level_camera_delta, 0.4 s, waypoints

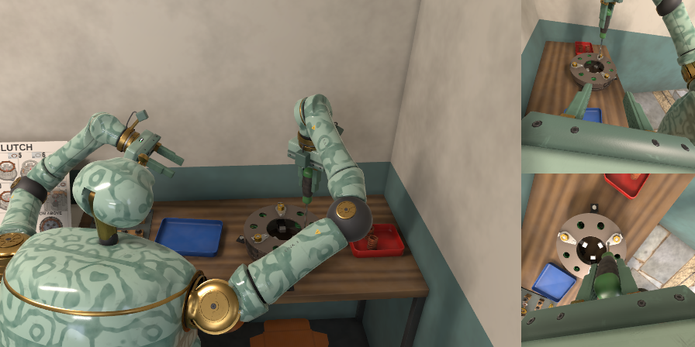R 137 724 1055, 2 100 3, 76 0 -65, 29. L -216 706 1101, 88 42 -23, -26 0 -97, 52. Base. Camera 991, 1 55 84, 100 -2 0

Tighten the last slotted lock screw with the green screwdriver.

R500502500500603501471 L500500500500500500500 B500500500
